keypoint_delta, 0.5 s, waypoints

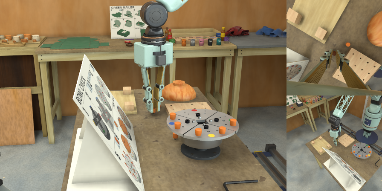R 35 468 1197, 0 100 0, 88 0 48, 16. Base. Camera 507, 0 34 94, 100 1 0

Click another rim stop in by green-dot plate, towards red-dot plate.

R540452455514499507487499492 B500500500
